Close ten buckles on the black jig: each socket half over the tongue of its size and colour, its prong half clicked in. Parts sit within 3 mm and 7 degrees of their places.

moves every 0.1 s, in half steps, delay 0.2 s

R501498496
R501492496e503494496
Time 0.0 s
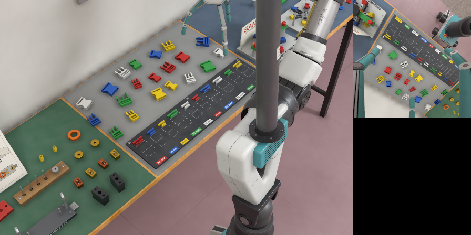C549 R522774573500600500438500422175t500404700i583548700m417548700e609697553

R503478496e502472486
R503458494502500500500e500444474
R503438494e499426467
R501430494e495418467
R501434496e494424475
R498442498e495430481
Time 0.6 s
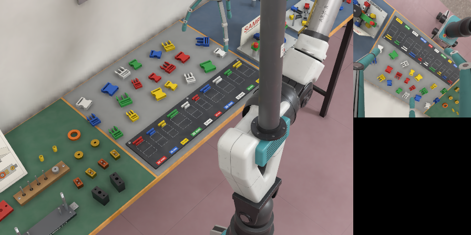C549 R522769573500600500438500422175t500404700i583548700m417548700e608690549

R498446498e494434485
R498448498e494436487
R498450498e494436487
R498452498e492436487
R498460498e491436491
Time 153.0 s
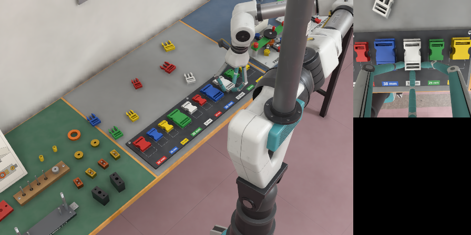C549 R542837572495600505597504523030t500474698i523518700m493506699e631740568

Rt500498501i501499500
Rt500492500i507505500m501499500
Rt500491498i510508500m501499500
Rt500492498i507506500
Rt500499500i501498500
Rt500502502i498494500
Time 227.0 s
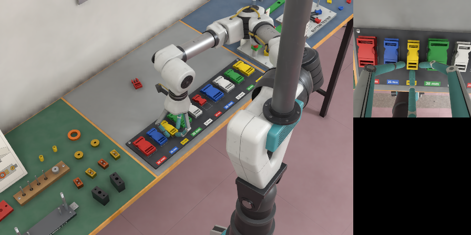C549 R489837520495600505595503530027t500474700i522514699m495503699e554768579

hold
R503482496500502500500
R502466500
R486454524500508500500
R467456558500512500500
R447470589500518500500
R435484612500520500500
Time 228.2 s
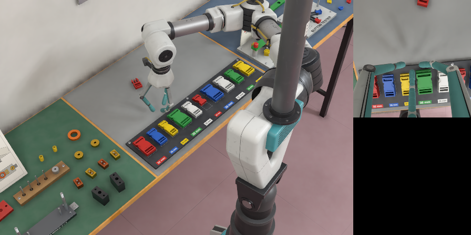C549 R475830544496600505599503515026t500474699i523513699m495503699e556762581

R430498623502520502500
R435502614502520500500
R443508599502518500500
R457514573502516502500
R471518548502512502500
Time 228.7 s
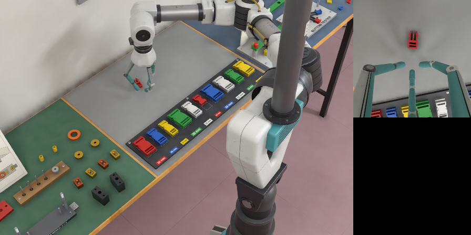C549 R461830569497600506600503501026t500474699i523513699m495503699e551760581

R486514524502508502500
hold
hold
hold
hold
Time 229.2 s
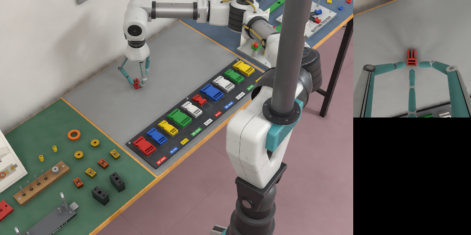C549 R456833578497600506600503494026t500474699i523513699m495503699e547761579

R498506498
R498516498500502500500
R498522498
R499524496
R501520496
R501516496
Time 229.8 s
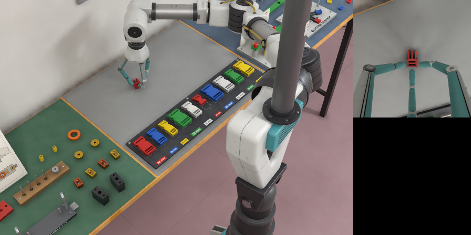C549 R456836578497600506600504494026t500474699i523513699m495503699e547762579

R500510498
hold
hold
hold
hold
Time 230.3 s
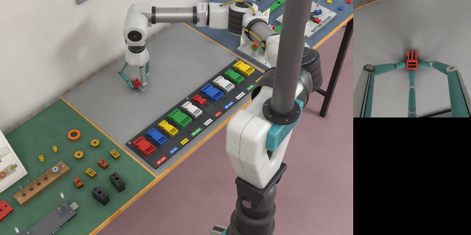C549 R456839578497600506600504494026t500474699i523513699m495503699e547763579

Rt500507500i495496500
hold
Rt500505500
Rt500503500i496498500
Rt500504499i494496499
Rt500505499i492495499
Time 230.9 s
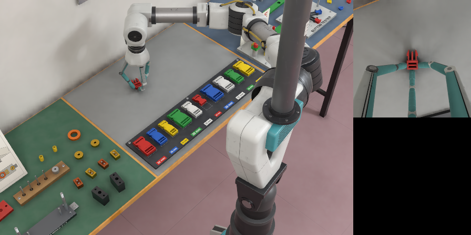C549 R456839578497600506600504494021t500479700i520512700m495503699e547763579

Rt500506499i491493498
Ri492491498
Rt500507499i492489497
hold
hold
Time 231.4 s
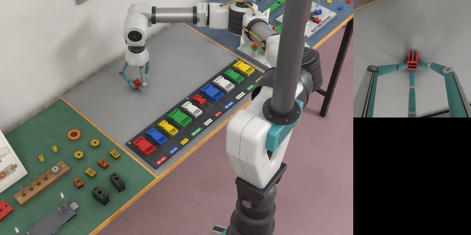C549 R456839578497600506600504494019t500479700i517511700m495503699e547763579

R501480496
R507462493500498500500
R533446481500492500500
R565444467500486500500
R600460452500484498500
R620476440500482500500
R631490432500482498500
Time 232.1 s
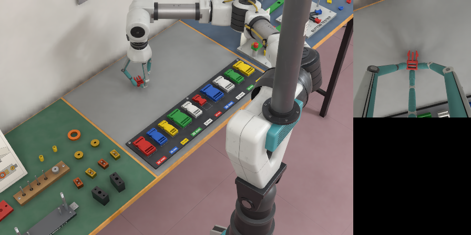C549 R460833576497600506600504497019t500479700i517511700m495503699e551761581

R635496431500482498500
R637496431500482498500e618484507
R637498431498482498500e621482501
R638498429498480498500e622474497
R638498429498480498500e619478489
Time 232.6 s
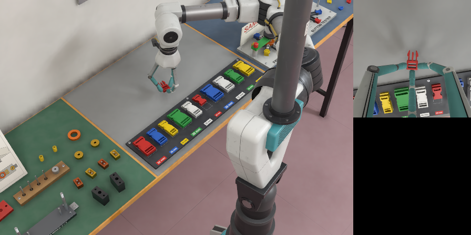C549 R485830564495600507599504509019t500479700i517511700m495503699e573759584

R638498429498482498500e622474483
R633498432498482498500
R620506438498482500500
R603516446498482500500
R568528463498486498500
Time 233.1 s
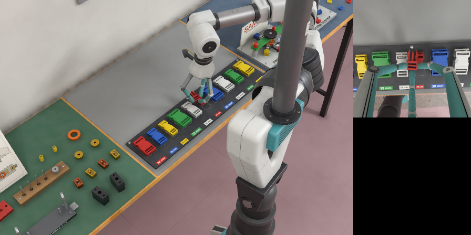C549 R513830550495600506597504522019t500479700i517511700m495503699e597754582

R535534479
R511528492500496498500
hold
hold
hold
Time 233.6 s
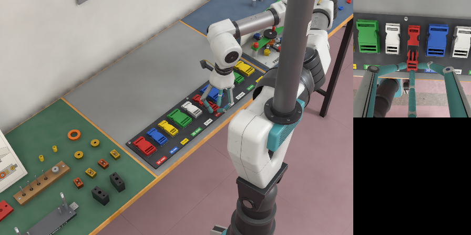C549 R527835544495600505595503531019t500479700i517511700m495503699e609752579

hold
R498500498
R498502498
R496506497
R494506501
R492504503
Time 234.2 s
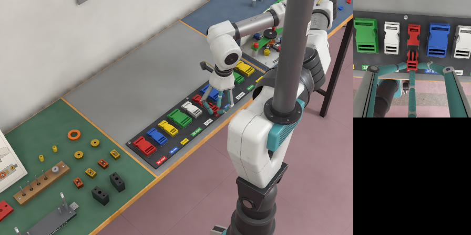C549 R527837544495600505595503531019t500479700i517511700m495503699e608753579

R491502507
R489500508
R489500508
R489500508
R489500508
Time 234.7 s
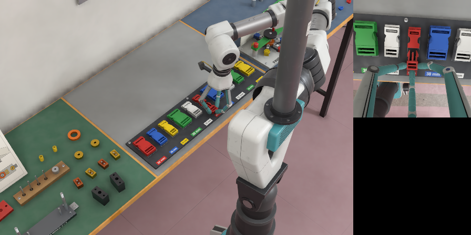C549 R525837545495600505595503531019t500479700i517511700m495503699e607753579

R488500510
R488500510
R488500510
R489500508
R488500510
